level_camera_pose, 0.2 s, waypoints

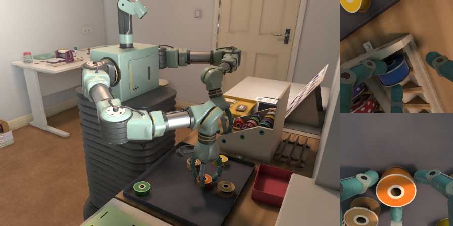R 122 567 765, 0 100 0, 29 0 96, 56, tips 0 -36 146, 32 18 147, -31 18 146. L 237 519 1035, 24 92 -32, -83 37 43, 51, tips 0 53 147, 21 -11 147, -21 -12 148. Base. Camera 594, 0 39 92, 100 -1 0
R530642441500600500529500596056t500500500i500500500m500500500 L559630509524592468417537543051t500500500i500500500m500500500 B500500500

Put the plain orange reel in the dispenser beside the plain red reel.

R530642441500600500529500596054t500502500i497499500m502499500 L559629509524592468417537543052m500499500
